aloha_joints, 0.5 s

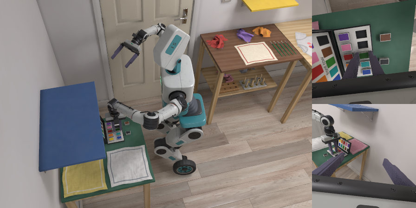R joints 106 79 -70 134 -81 46 -161, 434 -134 1081, 63 68 -38, 73 -68 0, 128. L joints -52 133 50 103 113 -75 -34, 457 267 828, 0 0 -100, -98 -21 0, 31. Torso joints 205. Base. Camera 263 1407 2419, -4 -65 -76, -100 5 1
[-0.911, 2.325, 0.870, 1.794, 1.969, -1.312, -0.594, 0.24, 1.845, 1.374, -1.228, 2.339, -1.406, 0.810, -2.816, 1.00, 0.205, 0.000, 0.000, 0.000]

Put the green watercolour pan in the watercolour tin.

[-0.921, 2.328, 0.865, 1.795, 1.962, -1.300, -0.596, 0.22, 1.845, 1.373, -1.229, 2.338, -1.406, 0.810, -2.816, 1.00, 0.205, 0.000, 0.000, 0.000]
